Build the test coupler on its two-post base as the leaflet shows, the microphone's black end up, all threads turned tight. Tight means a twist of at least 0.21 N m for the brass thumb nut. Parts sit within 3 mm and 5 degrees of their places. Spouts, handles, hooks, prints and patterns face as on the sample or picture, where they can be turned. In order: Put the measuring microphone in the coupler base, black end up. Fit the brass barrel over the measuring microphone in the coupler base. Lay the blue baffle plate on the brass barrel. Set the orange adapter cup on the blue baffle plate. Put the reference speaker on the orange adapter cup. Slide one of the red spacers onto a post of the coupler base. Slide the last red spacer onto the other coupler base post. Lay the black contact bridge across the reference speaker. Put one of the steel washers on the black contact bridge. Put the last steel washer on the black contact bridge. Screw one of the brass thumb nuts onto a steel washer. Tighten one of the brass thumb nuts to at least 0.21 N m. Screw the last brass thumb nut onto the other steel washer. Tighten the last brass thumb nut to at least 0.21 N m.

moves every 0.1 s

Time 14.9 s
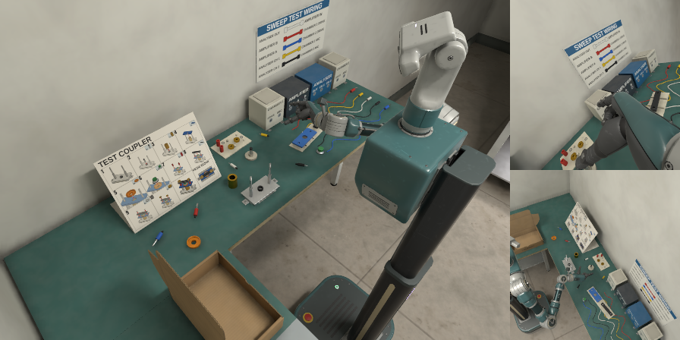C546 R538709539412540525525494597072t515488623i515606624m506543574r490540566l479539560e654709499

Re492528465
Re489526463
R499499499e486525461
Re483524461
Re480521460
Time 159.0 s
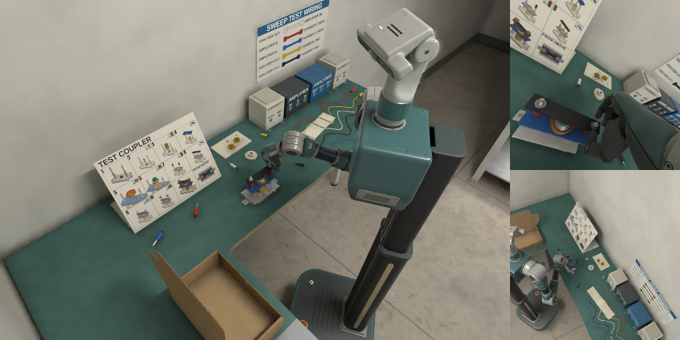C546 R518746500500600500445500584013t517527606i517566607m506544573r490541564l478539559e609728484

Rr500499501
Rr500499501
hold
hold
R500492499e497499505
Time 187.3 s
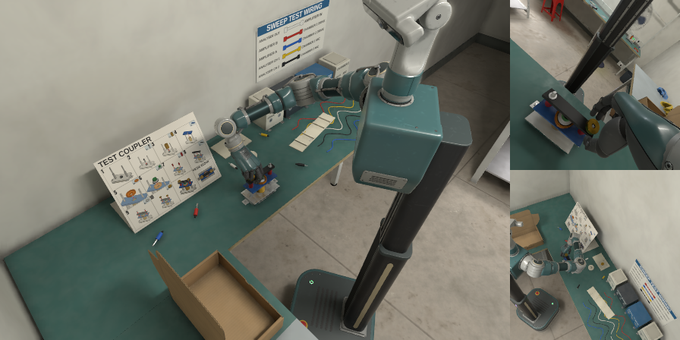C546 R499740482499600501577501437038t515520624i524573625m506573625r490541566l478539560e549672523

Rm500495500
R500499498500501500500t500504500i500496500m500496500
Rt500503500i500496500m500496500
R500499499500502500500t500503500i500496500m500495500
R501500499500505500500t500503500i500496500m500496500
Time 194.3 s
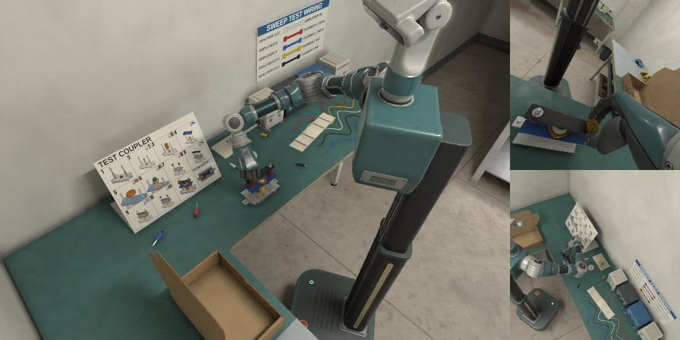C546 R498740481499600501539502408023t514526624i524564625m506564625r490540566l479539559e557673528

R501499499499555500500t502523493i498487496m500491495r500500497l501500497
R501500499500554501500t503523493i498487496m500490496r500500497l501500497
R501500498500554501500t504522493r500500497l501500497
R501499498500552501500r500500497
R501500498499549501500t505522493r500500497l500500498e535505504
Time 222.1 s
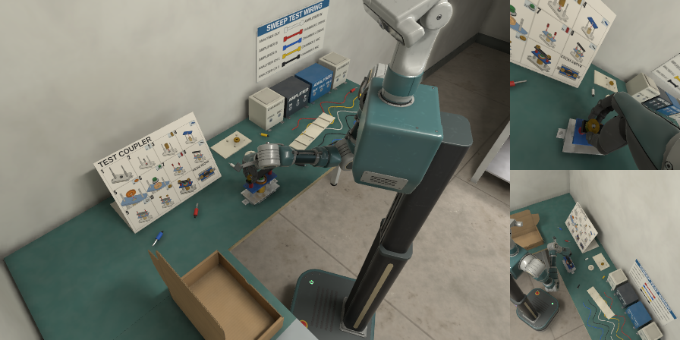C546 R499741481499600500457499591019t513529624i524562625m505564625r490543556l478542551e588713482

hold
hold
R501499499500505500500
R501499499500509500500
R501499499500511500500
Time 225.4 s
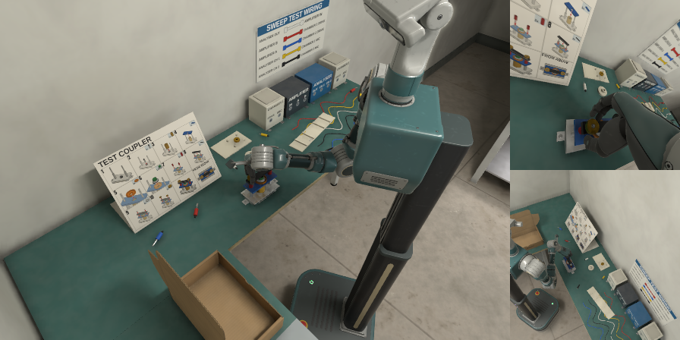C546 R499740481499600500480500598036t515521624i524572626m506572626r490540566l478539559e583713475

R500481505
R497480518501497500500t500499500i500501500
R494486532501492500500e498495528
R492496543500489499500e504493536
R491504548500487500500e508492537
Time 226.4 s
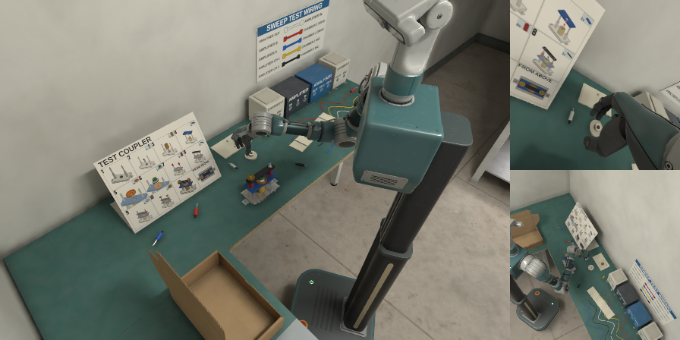C546 R491741523500600501443499582039t515520624i524574626m506574626r490540566l478539559e588705503

R491515547500483500500
R491515547500483500500
R491516547500484501500
R491516547500485501500
R491515547500485501500
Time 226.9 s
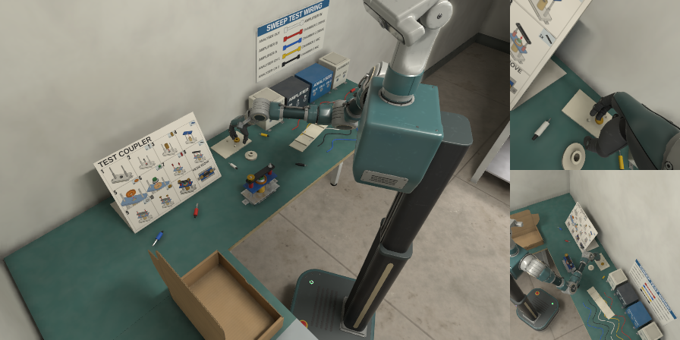C546 R486749548500600500421500562039t515520624i524574626m506574626r490540566l478539559e588697517

R492514545501487500500
R493513541501489500500
R494511532500493501500
R496507522500497501500
R498503511
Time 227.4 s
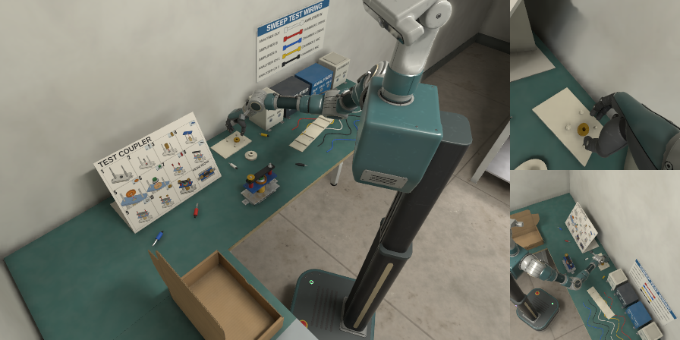C546 R482755567500600500414500550039t515520624i524574626m506574626r490540566l478539559e580690524

hold
hold
R501499498
R501501498
R501509499
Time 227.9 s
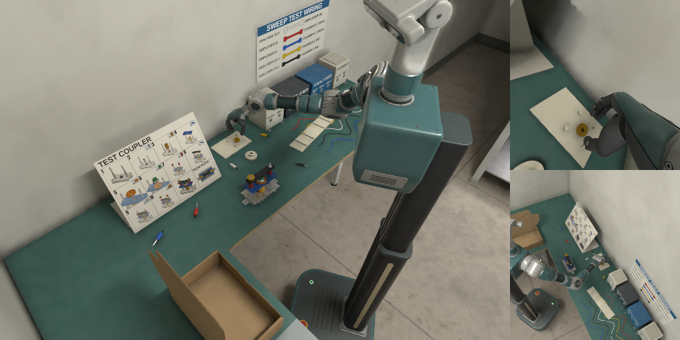C546 R482756567500600500414499551039t515520624i524574626m506574626r490540566l478539559e579689524

R500518499501499500500
R500521499
R500520499
R501517498
R501513498
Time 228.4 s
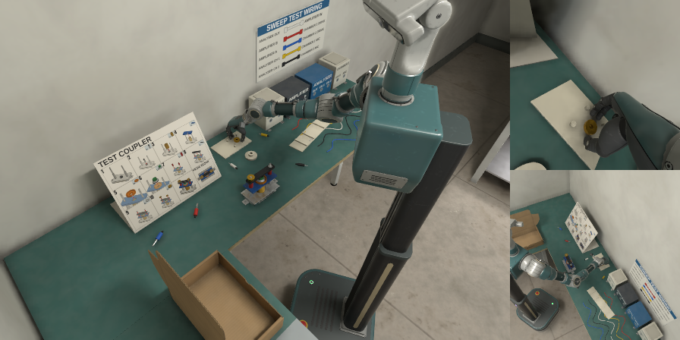C546 R482766567500600501413499550039t515520624i524574626m506574626r490540566l478539559e574691521

R501506499
hold
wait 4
R502498499
hold
hold
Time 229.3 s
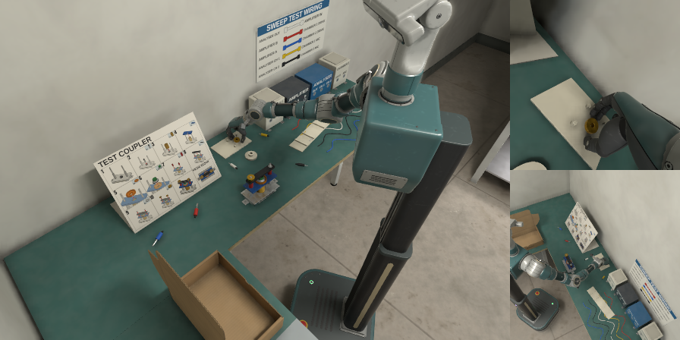C546 R482767567500600501413499550039t515520624i524574626m506574626r490540566l478539559e574691520

hold
R500499498t500503500i500497500m500497500
Rt500505500i500494500m500494500
hold
Rt500504500i500494500m500494500
Rt500504500i500494500m500494500
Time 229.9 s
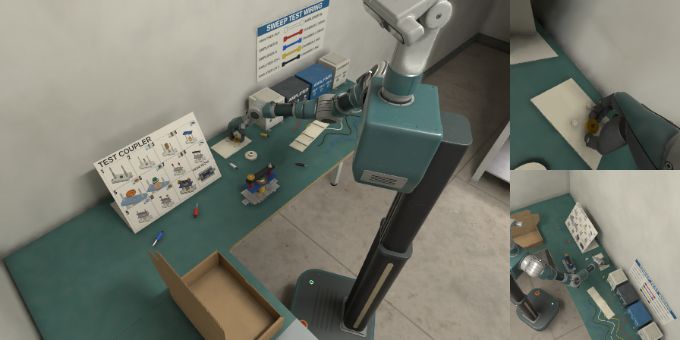C546 R482767567500600501413499550026t515525624i524566626m506567626r490540566l478539559e574691520

Rt500504500i500494500m500494500
Rt500499500i500499500m500494500
Rt501503499i499498499m500498499
Rt501508498i499496499m500498498r500500499l501500499
Rt501512498i499495499m500497498r500500497l501500497
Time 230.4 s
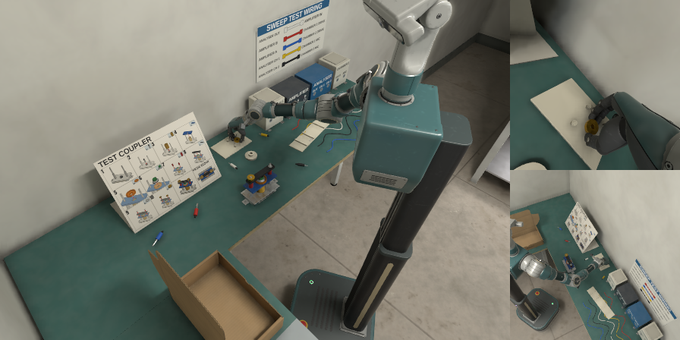C546 R482767567500600501413499550023t515526624i524564626m506563625r490540565l479539559e574691520

Rt500511498
Ri499494498m500495498r500500497l501500497
Rr500500497
Rt501511497l500500498
Rr499500497l500500498
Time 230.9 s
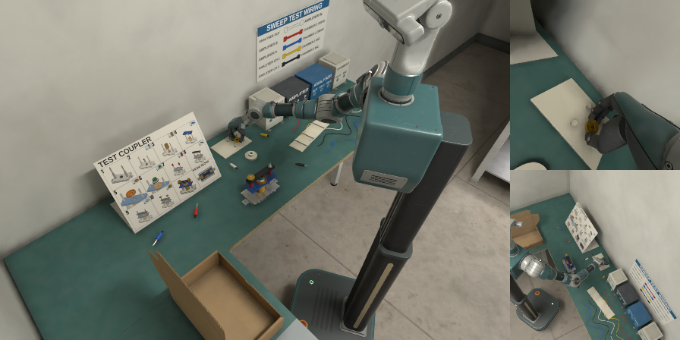C546 R482767567500600501413499550022t515527624i524564625m506563625r491540560l479539554e574691520

R501497498l500500498
R502489496i499493498r500501497l500501498
R504480494500499500500
R507477489500494500500
R510479484500487500500r500501499l500501499
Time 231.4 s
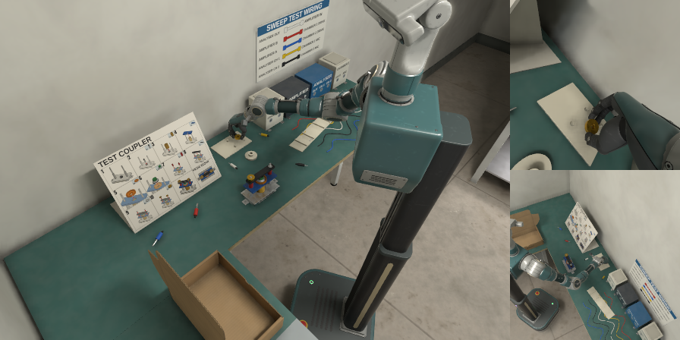C546 R484760564500600501410499545021t515527624i524564625m506563625r490541557l479540552e579691522

R511482480500483500500
R510483481500481500500
R509483482500480500500t500512497r499501499l500501499
R509484483500480500500
R509484483499480500500
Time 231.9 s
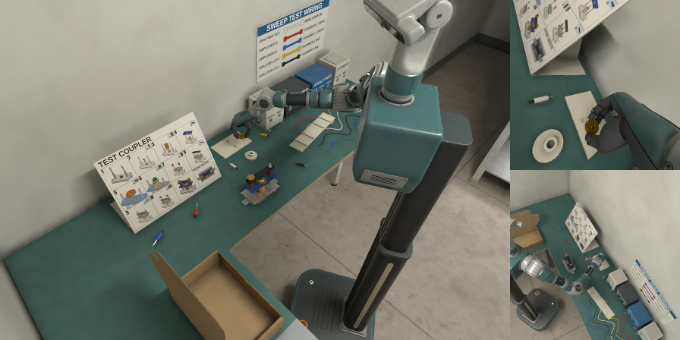C546 R489752555499600502401499511021t514527624i524564625m506563625r490542556l478542551e589686529

R509485484499480500500
R508485485500481500500
R508485484500481500500
R508485485499480500500
R509486485499480500500
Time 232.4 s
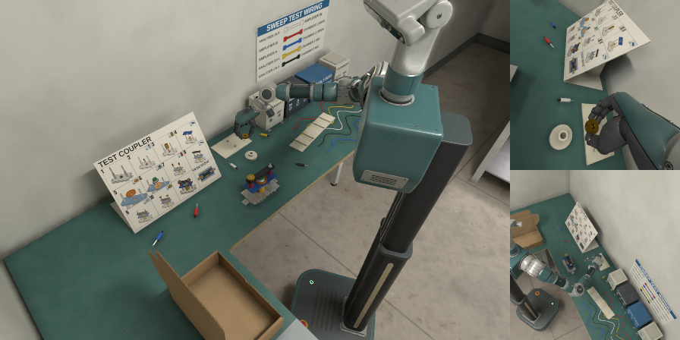C546 R493744548499600501403500475021t514527624i524564625m506563625r490542556l478542551e593681533

R508487485500481500500
R508488485500481500500
R508488485500480500500
R509488484500480500500
R509489484500481500500
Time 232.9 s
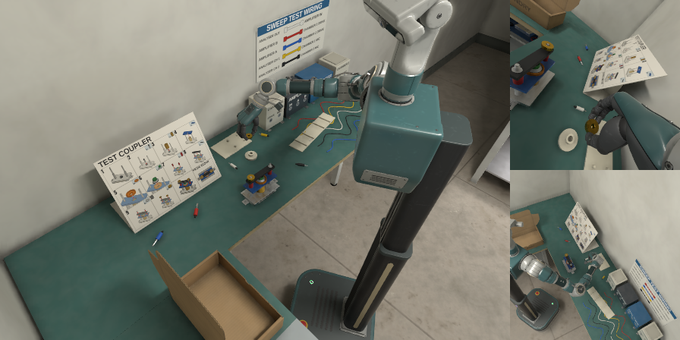C546 R497738540499600501418500443021t514527624i524564625m506563625r490542556l478542551e593678535

R509490484500481500500
R509491484500480500500
R509491483500480499500
R509492483500481499500
R509492483500481500500e494496503
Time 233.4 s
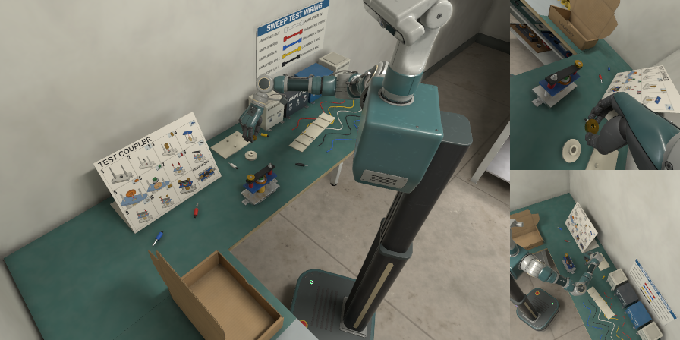C546 R501734532499600501443501418021t514527624i524564625m506563625r490542556l478542551e591677536

R509493483499481500500e493496502
R510494483500481500500
R510495482500480500500
R510495482500480500500
R509495482500481499500
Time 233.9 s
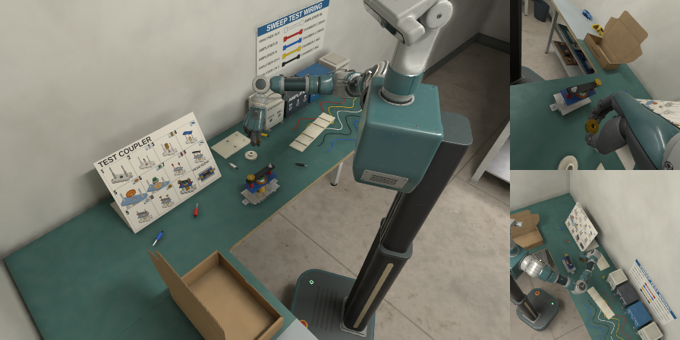C546 R506732523499600501476501403021t514527624i524564625m506563625r490542556l478542551e589676536

R510496481500481499500
R510498481500481500500
R510498480500481500500
R511498480500480500500
R511499480500480500500t502512497r500501500
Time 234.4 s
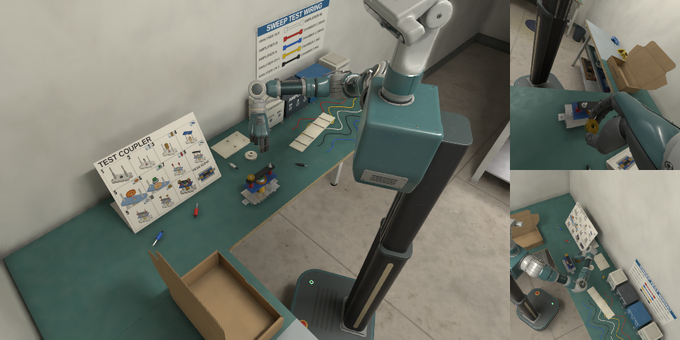C546 R511731513499600501512501401021t514527624i524564625m506563625r490542556l478542551e585677536

R511500480500481500500
R511500479500481499500
R512501478500481499500
R512502478500481500500
R512503478500481500500
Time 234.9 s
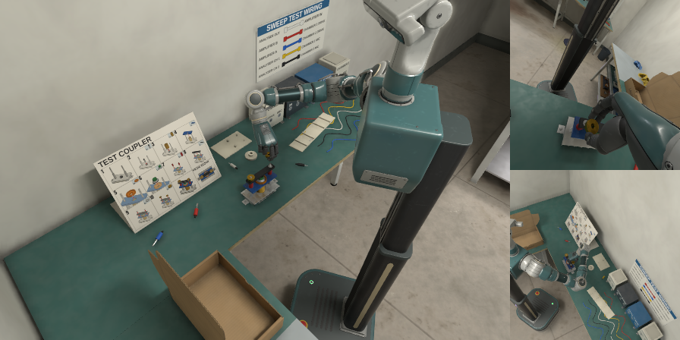C546 R517732502499600501546501411021t515527624i524564625m506563625r490543556l478542551e582679534

R512502478500483500500
R511502479500489500500
R511502481500494500500
R507501487
hold
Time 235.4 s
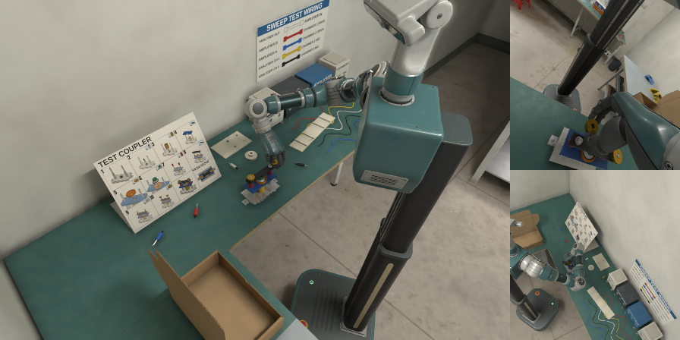C546 R521733494499600501559501419021t515527624i524564625m506563625r490543556l478542551e581681532

hold
hold
hold
R496500505
R492502511
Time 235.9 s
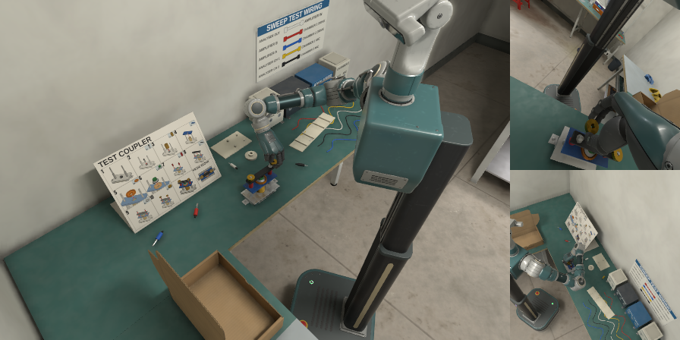C546 R520733496499600500558501419021t515527624i524564625m506563625r490543556l478542551e580681532

R492504511
R494506508
R497507504
R500506501
R501506499
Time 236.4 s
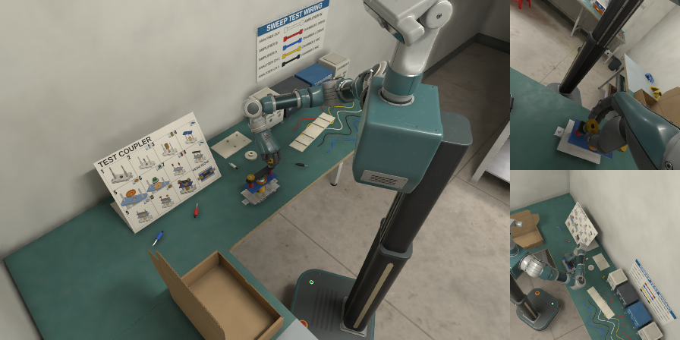C546 R518737499499600500559501419021t515527624i524564625m506563625r490543556l478542551e578681531

R501506498
R500505498
R500504499t500512497
R501502499
hold
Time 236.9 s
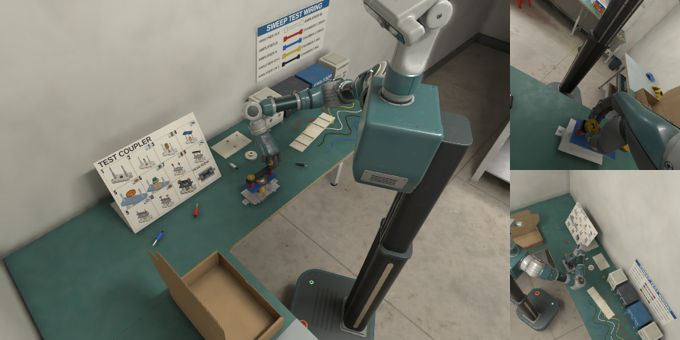C546 R518739499499600500558501419021t515527624i524564625m506563625r490543556l478542551e578682531

hold
R500500499500515500500t501518495i499491497m500492497l500500501
R501500498500531500500t502522493i499488496m500490496
R501500498500543500500t502522493
R501500498500548500500t503523492m499489496l501500500
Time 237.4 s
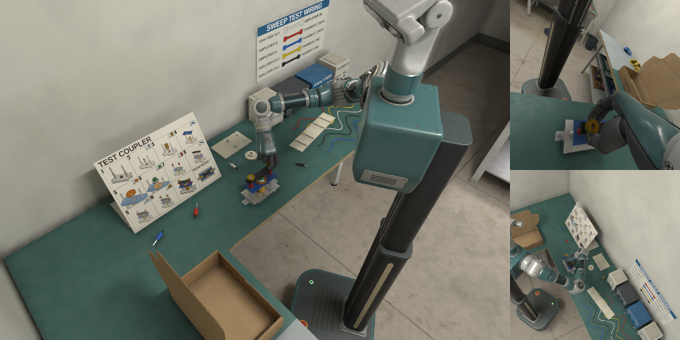C546 R518739499500600501515501401020t514528624i525562625m507563625r490543556l478542551e587682532

R501500498500551500500
R501500498500552500500
R501500498500553500500
R501500498500553500500
R501500497500551501500e538502490
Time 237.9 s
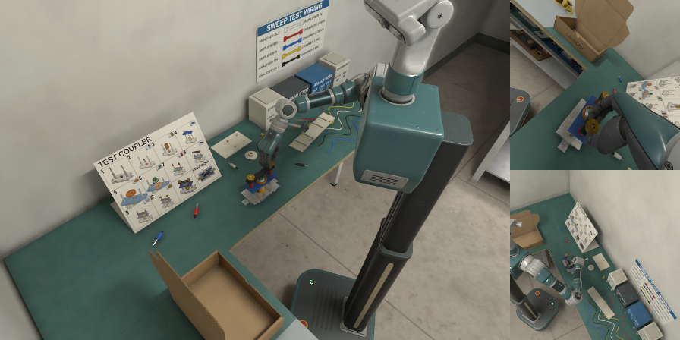C546 R518739499500600501429500430020t513528624i525562625m506563625r490543556l478542551e609677534

R501500498500550501500e536519475
R501500497500551500500
R500500498500552500500t505523493i497489497e526545444
R500500498500553500500
R500500499501554500500
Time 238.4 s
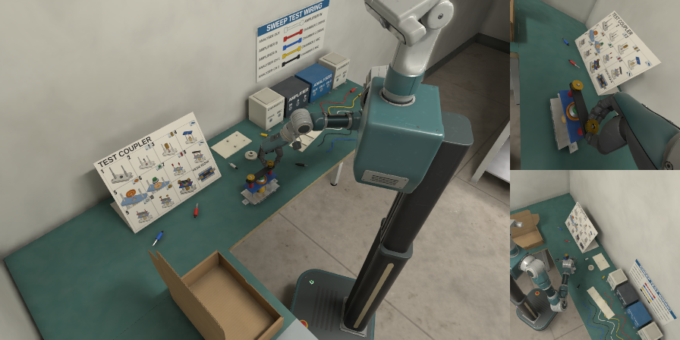C546 R518739499499600499401499515020t514528624i524563626m505563626r490543556l478542551e624695511

R500500499501554499500
R500500499501553499500
R500501498500553499500e471525439
R500501498500553499500e465514473
R500500498500553499500e459509496
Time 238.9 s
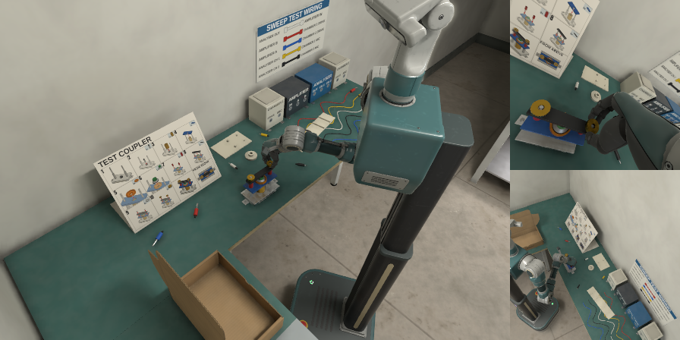C546 R518739499498600500455500589020t514528624i524563626m505563626r490543556l478542551e613711479

R500500498501552499500e454509488
R500500498500547499500
R499500497500539499500
R499500497500524499500
R499500498500510499500
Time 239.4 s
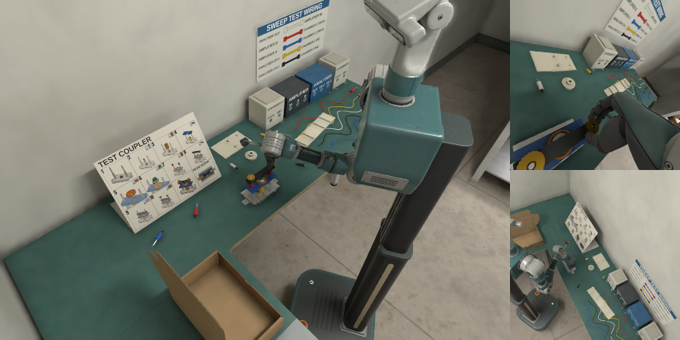C546 R518739499498600501519500598020t514528624i524563626m505563626r490543556l478542551e594715468

R500500498
hold
Rt504518495i498490497m500491497
Rt501507499i499496499m500497499
R500500498500499500500t500499500i500501500m500501500
R500500498500496500500t500499500i500501500m500501500
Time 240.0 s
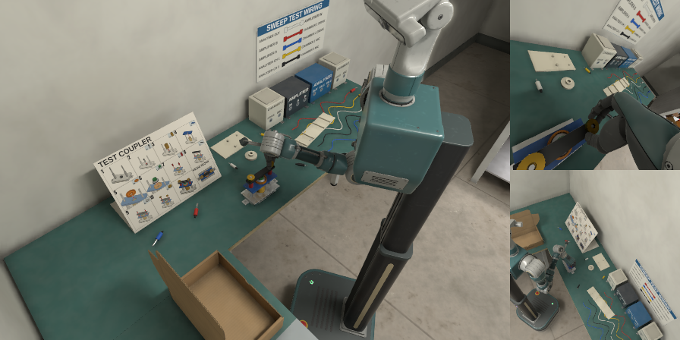C546 R518739499499600501519500598023t514527624i524565626m505565626r490543556l478542551e593715468

R500500498500491500500t500498500i500501500m500502500
R500500499500475500500t500498500i500502500m500502500e523497524
R500500499500457500500t500495500i500505500m500505500r500499501l500500501
R502500499500447500500t500493500i500509499m501509499r500498503l500498503e548486553
R502500499500445501500t501495500m501507499r500497504l501497504
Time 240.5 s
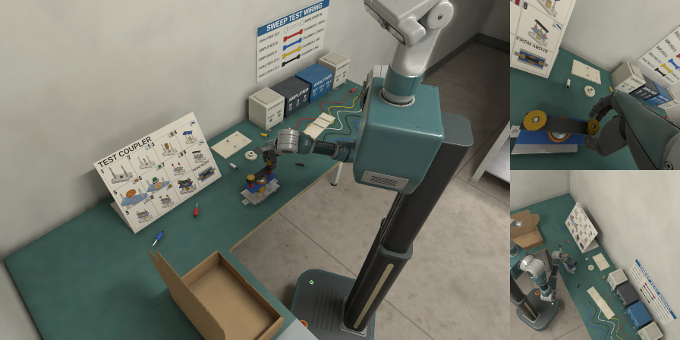C546 R518740499500600500456500590037t514521624i524572625m506573626r490542558l478541553e608712483

R501499499500444501500i499504500m501503500r500499506l500499504e540469567
R500499499500444501500r500499505l500500503
R500499499500445500500m500499500r500500504l500500503
R500499498500445501500e507441576
R500499498499445501500r500500502
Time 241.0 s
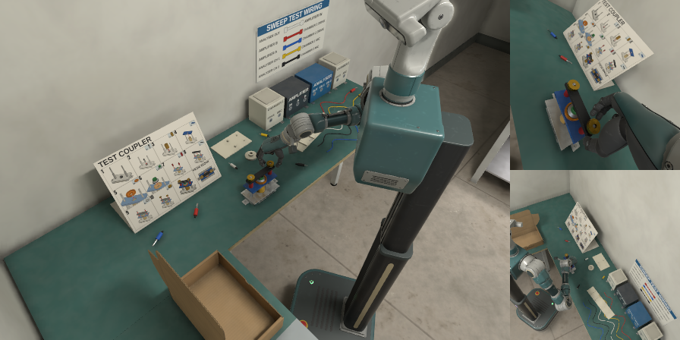C546 R518740498500600501400500509040t515519624i523574626m506574625r490540565l478540558e621690519

R501500499499447500500l501500501
R500499500499452500500l501500501
R500498501500457501500
R500498501500460501500l500500501
R500499501499459500500
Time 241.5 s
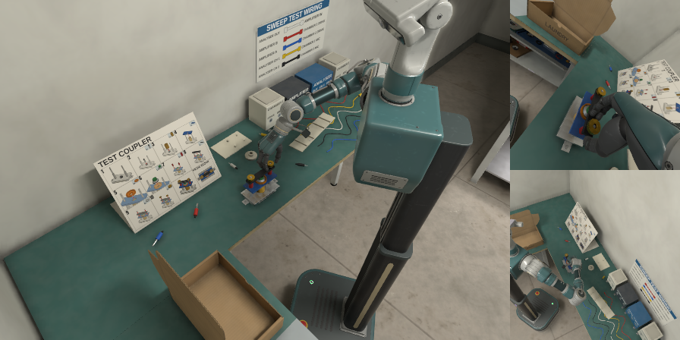C546 R518740499500600501425501434040t515519624i523574626m506574625r490540566l479540559e609667541

R499499500499458500500
R499498498499455501500
R500499497499450501500
R500499498500446500500
R500499499500444500500
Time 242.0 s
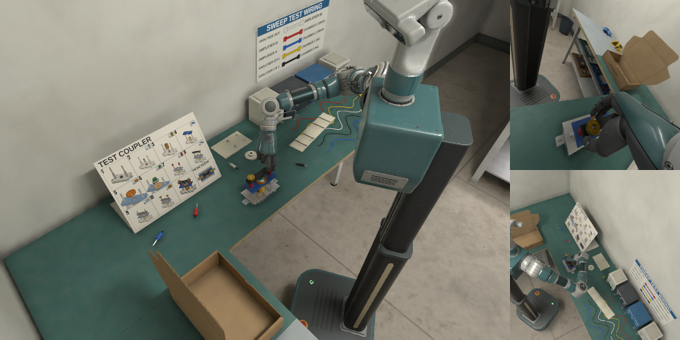C546 R518740499499600500504500400040t515519624i523574626m506574625r490540566l478540559e593673539

R500498499500447500500
R500499499501454500500e459501492
R500499500501466500500
R500499500501482499500
hold
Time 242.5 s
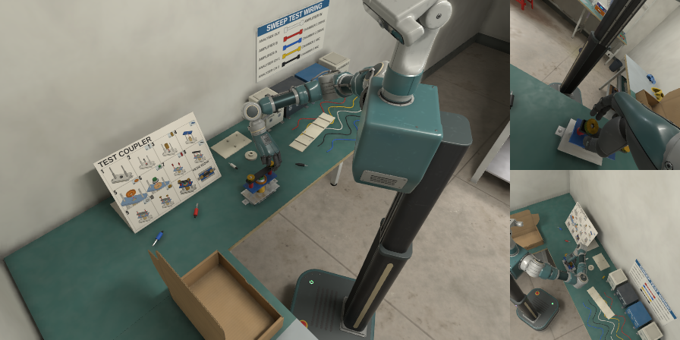C546 R518739499500600500560500420040t515519624i523574626m506574625r490540566l478540559e576675535

R501500499
hold
hold
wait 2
R500500498
hold
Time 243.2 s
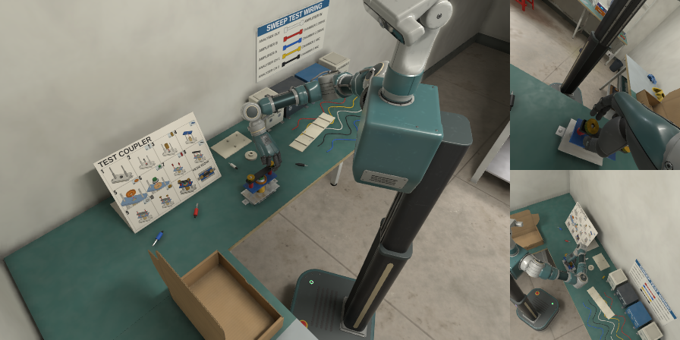C546 R517740499500600500560500420040t515519624i523574626m506574625r490540566l478540559e576675535

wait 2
R501499500t500505500i500494500m500495500
R501499500500501501500
Rt500505500i500494500m500495500
R501499499t500504500i500494500m500495500
R501498499501501500500t500504500i500494500m500495500
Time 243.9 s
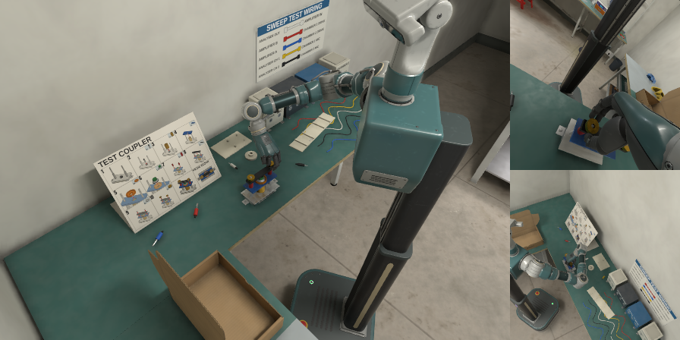C546 R518740499499600500559501420027t515525624i523567626m506567625r490540566l478540559e576675535

R501498500501502500500t500504500i500493500m500495500
R500499500500505500500t500501499i500497499m500499499
R500499500500511500500t501509498i499494498m500495498r500500499l501500499
R500500499500527500500t501518495i498490496m500491496r500500497l501500497
R501500499500544501500t502522493i498487495m499488495
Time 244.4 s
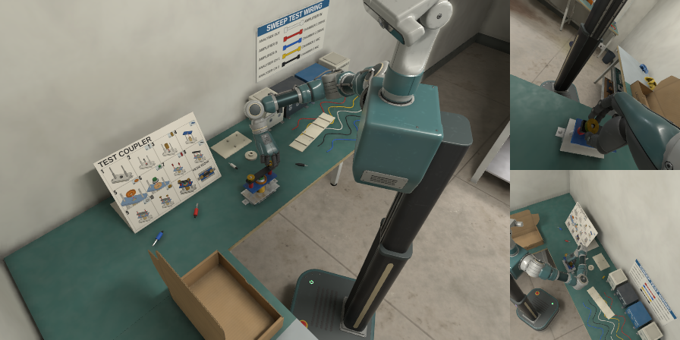C546 R518739499500600501542501409021t515528624i524564626m506565625r490540565l479540558e580675536

R501499499500552501500r500500497l500500497
R501499499500554500500i498488496r500500497
R500500499500554500500m500490496l500500498e540480511
R500500499501554500500t504520494r500500497l501501498
R500500499501551500500e535491501
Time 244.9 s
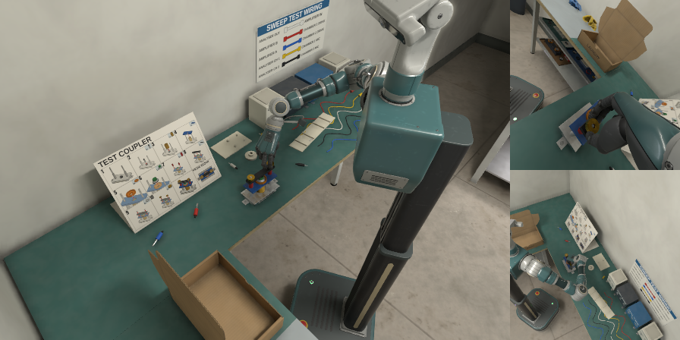C546 R518739500500600502449502414020t514529624i524564625m506564625r490540560l479540554e602667542

R500500498500547501500r500501497l500501498e536511489
R500500497500546501500e539532474
R500500498500547501500e538547459
R500500499501550500500t503521493r500501498l500501498
R499500500501553500500e522557435
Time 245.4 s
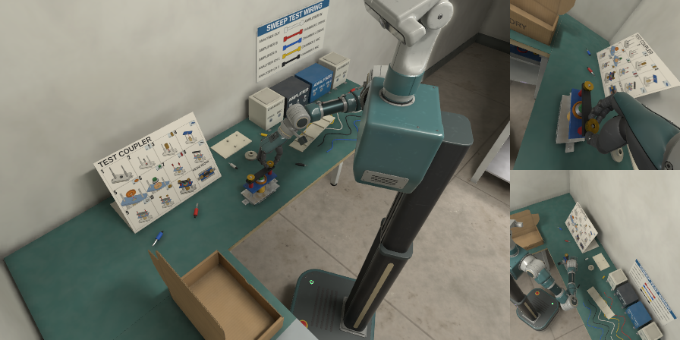C546 R518739499500600501402500483020t515528624i524563625m506564625r490541557l478541552e620684526

R499499500501555500500
R499499500501555500500r499502499
R499500500501555500500
R499499500500555500500
R499499500500554499500e462525445
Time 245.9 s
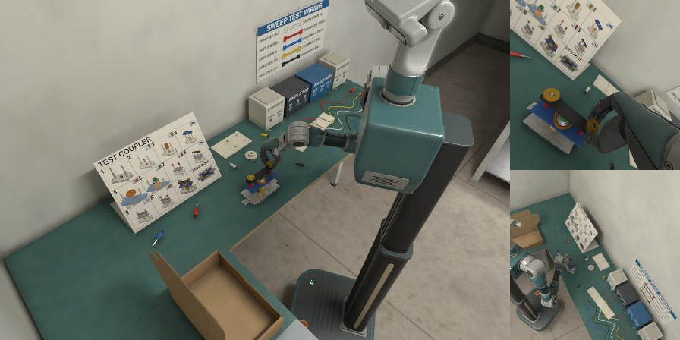C546 R518740499499600500432500573020t515528624i524563625m506563625r490543556l478542551e617709485

R499500500501554499500e456515474
R499499500501551499500e454510479
R499499500501545499500
R499499499501533499500
R499499498501516499500
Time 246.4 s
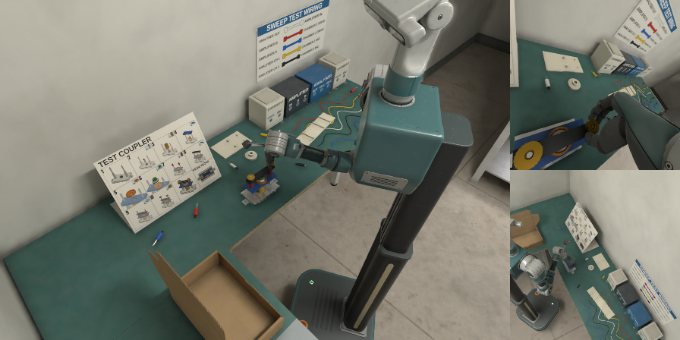C546 R518740499500600500509500600020t514527624i524562625m506563624r490543556l478542551e596714470

R500499499500504500500
R500499499
hold
Rt503513497i499494499m500496499
Rt500501500i500499500m500499500
R500499499500498500500t500499500i500501500m500501500
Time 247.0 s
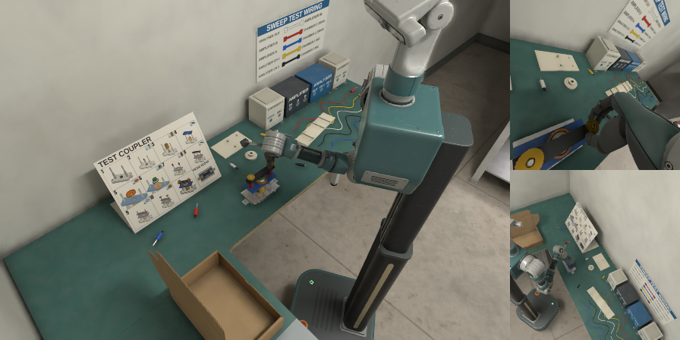C546 R518739499500600500513500599023t514526624i524563626m506564625r490543556l478542551e595715469

R500499499500494500500t500499500i500501500m500501500
R500500499500484500500t500499500i500502500m500502500e515499516
R500500499500466500500t500498500i500503500m500503500
R501500499500452500500t501493500i500509500m500508500r500499502l500499501e544488548
R502499499500446500500t501493500r500498506l501498505
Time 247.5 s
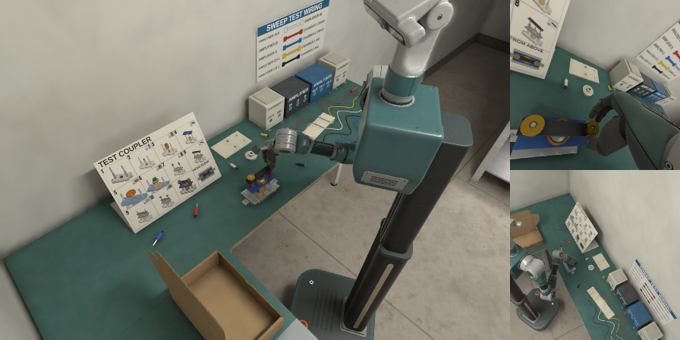C546 R517740500501600500460500592035t514521624i524570626m506571625r490542557l478541551e606712481

R502500498500445500500t501496500i500506500r500499504l500498504
R501500498500445501500t501500500m501502500r501497504l501498504e535464568
R500499497500445501500r500498504l501498503
R501499497499445500500l501499503
R500500497499445500500t500501500r500500502
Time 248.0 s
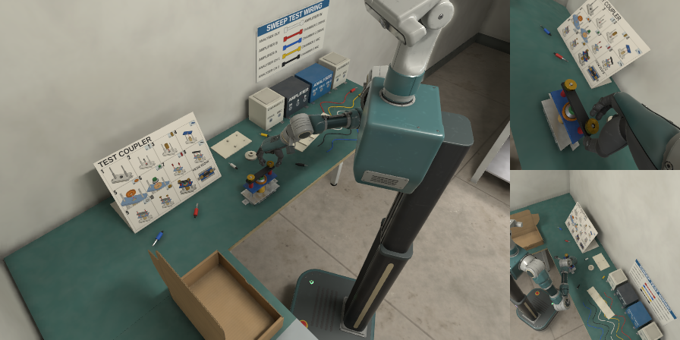C546 R518740499501600502401501515040t515519624i524574626m507574625r490539564l479538558e621693516

R500500498499446500500r500501502l500500501
R501499499499449500500l500500501
R500498500499454500500e472450541
R500499500499457500500r500500501l500501501e469461529
R500499501499459500500
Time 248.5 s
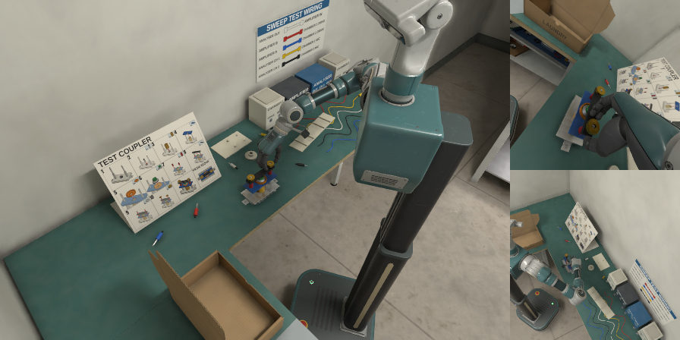C546 R518740499501600502424502435039t515520624i524574626m507574625r490540566l478539559e608667541

R500498501499459501500
R501498498498457501500
R501498498499452500500
R500499498500447500500
R499499499500445500500
